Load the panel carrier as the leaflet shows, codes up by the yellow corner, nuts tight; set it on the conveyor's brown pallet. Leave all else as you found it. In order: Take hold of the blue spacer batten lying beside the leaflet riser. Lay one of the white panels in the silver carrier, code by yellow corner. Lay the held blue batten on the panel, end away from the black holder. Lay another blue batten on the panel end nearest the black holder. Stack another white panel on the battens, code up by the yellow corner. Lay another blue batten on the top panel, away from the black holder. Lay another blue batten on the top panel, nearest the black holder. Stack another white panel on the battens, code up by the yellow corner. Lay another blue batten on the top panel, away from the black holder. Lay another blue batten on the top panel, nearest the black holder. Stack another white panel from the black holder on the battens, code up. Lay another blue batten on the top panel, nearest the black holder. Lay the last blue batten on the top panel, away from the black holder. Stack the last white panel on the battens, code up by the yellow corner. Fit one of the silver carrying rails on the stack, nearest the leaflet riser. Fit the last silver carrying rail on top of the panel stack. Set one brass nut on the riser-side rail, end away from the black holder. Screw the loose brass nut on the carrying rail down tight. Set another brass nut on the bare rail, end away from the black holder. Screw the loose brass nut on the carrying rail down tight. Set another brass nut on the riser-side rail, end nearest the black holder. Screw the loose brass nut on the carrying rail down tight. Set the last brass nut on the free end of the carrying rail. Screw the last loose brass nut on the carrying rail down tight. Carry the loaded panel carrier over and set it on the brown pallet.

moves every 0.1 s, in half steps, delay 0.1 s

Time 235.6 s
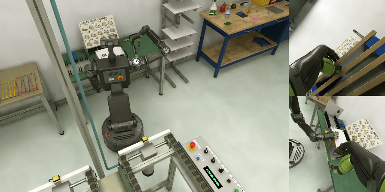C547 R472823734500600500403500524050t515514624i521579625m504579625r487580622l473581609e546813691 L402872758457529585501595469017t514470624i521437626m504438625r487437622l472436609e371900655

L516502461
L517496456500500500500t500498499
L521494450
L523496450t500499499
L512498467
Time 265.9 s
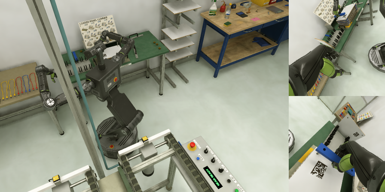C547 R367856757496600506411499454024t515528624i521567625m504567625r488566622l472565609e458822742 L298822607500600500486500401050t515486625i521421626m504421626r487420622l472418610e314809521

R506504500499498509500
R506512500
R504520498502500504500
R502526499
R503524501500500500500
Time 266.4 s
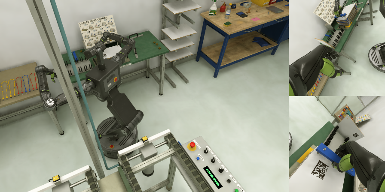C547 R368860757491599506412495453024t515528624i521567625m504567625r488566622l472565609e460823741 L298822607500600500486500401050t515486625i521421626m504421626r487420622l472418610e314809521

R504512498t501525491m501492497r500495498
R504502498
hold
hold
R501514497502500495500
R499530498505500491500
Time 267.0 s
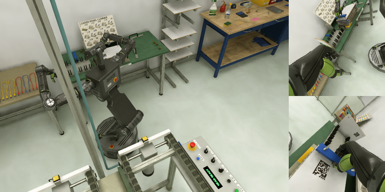C547 R368862757491599506412495453024t515528624i521567625m504567625r487566621l472565609e460823741 L298822607500600500486500401050t515486625i521421626m504421626r487420622l472418610e314809521

R499532498
R500526500
R502514499500500500500
hold
Rt501526491i499485495
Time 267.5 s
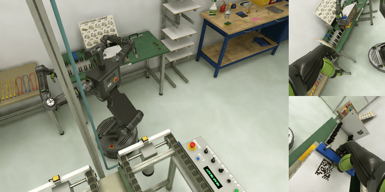C547 R367868757495600508412499453024t515528624i521567625m504567625r487566621l472565609e459824741 L298822607500600500486500401050t515486625i521421626m504421626r487420622l472418610e314809521

hold
Rt500520494i500489497m500494498r501497499
Rt500507498i500496499m500498499r500499500
Rt500499500i500501500m500501500r500501500l500501500
Rt500497500i500503500m500503500r500503500l500504500
Rt500495500i500505500m500505500r500505500l500506500
Rt500486500i501514500m500513500r500512500l500515500
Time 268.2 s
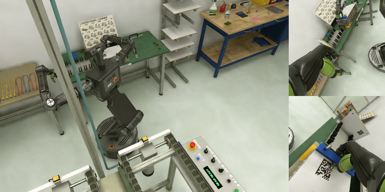C547 R367868757495600508412499453029t515525624i520569625m504570625r488569621l472569609e459824741 L298822606500600500486500401050t515486625i521421626m504421626r487420622l472418610e314809521

Rt500485500i501515500m500509500l500513500
Rt500485500i501515500
Rt500490500i500502500
R502502499i500496501
R502498499
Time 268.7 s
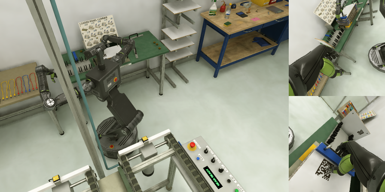C547 R367869757495600508412500453056t514510624i521582625m504579625r487580621l472581609e459824741 L298822606500600500486500401050t515486625i521421626m504421626r487420622l472418610e314809521

R502480499t501498501
R502456499t501500501
R500434496t500505501
R500422489t500506500e492484501
R501412476497500499500e490482502
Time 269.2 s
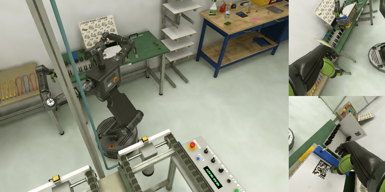C547 R368856757495600508412500453053t515512625i521580626m504579625r487580621l472582609e459822742 L298822607500600500486500401050t515486625i521421626m504421626r487420622l472418610e314809521

R502404462495498498500e488480503
R505402455
R505404450497498497500
R504410442494496496500
R504420431492494497500
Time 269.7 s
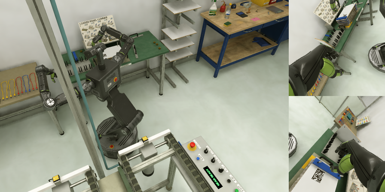C547 R369831744497600505413500451051t515514624i521580626m504579625r487580621l472582609e454817743 L298822607500600500486500401050t515486625i521421626m504421626r487420622l472418610e314809521

R508444419492494497500
R514466408492494497500
R518486413
R518498428497498499500
R511500459
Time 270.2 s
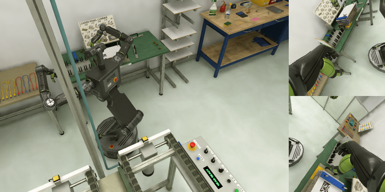C547 R372823722500600501415500448051t515514624i521580626m504579625r487580621l472582609e454815743 L298822607500600500486500401050t515486625i521421626m504421626r487420622l472418610e314809521

R505500485
hold
R501500502
hold
hold
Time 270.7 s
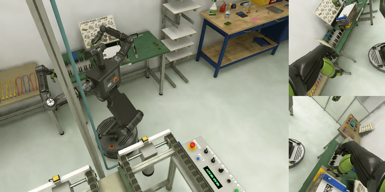C547 R373824721500600500415500448051t515514624i521580626m504579625r487580621l472582609e455815743 L298822607500600500486500401050t515486625i521421626m504421626r487420622l472418610e314809521

B500500498
B502499492
B505498482
B508497472
B510497464
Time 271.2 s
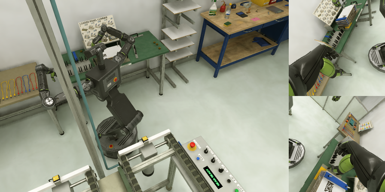C547 R377823724500600500412500452051t515514624i521580626m504579625r487580621l472582609e460815742 L297822613500600501481501402050t515486625i521421626m504421626r487420622l472418610e308809527

B512496456
B514495448
B516494440
B517493434
B518492429
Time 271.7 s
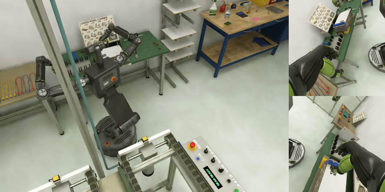C547 R395823735500600500404500471051t515514624i521580626m504579625r487580621l472582609e479815735 L294822643500600500462500408050t515486625i521421626m504421626r487420622l472418610e287809556

B520492425
B521492421
B521491420
B521491419
B522491419
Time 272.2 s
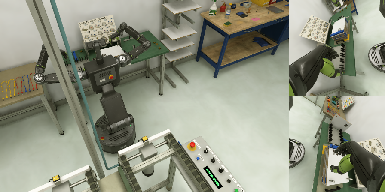C547 R424823744500600500400500500051t515514624i521580626m504579625r487580621l472582609e505815719 L300822686500600500436500423050t515486625i521421626m504421626r487420622l472418610e268809604

B521492421
B520492422
B519492427
B518493432
B517493436
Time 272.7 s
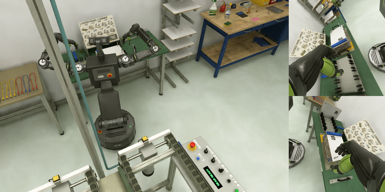C547 R453824744500600500404500529051t515514624i521580626m504579625r487580621l472582609e524815697 L318822723500600500417500444050t515486625i521421626m504421626r487420622l472418610e264809654

B515494443
B513495450
B511496459
B509497467
B506498477
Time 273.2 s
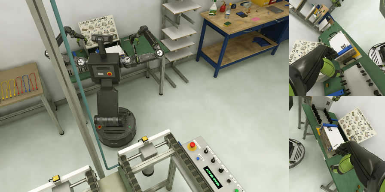C547 R471824740500600500411500545051t515514624i521580626m504579625r487580621l472582609e532815681 L335822743500600500408500460050t515486625i521421626m504421626r487420622l472418610e269809685

B504499486
B502499494
hold
hold
hold
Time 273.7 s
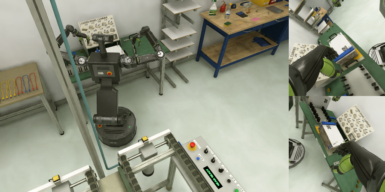C547 R473824738500600500412500548051t515514624i521580626m504579625r487580621l472582609e533815679 L337822746500600500407500462050t515486625i521421626m504421626r487420622l472418610e270809689

L496502502
L483518518
L467538535
L451554548
L440562553
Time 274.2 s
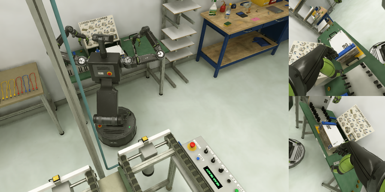C547 R473824739500600500412500547051t515514624i521580626m504579625r487580621l472582609e533815679 L331830752500600500407500462050t515486625i521421626m504421626r487420622l472418610e270812689

L436568555500498500500
L436568555
L435568553501498502500
L437566552
L438566554501498502500
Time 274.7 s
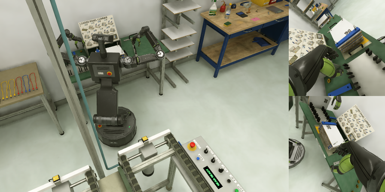C547 R473824739500600500412500547051t515514624i521580626m504579625r487580621l472582609e533815679 L313849768500600500408500461050t515486625i521421626m504421626r487420622l472418610e270816691

L438566554503496501500e508496525
L436566555
L436564555500498500500
L438568554500498500500
L437566552501498502500
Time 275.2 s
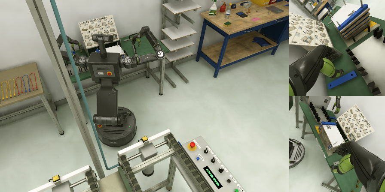C547 R473824739500600500412500547051t515514624i521580626m504579625r487580621l472582609e533815679 L296868783501600499409501459050t515486625i521421626m504420626r487420622l472418610e274816702

L439566551501498502500
L444564549503498501500
L457558537503498501500
L472548522501498502500
L487528510
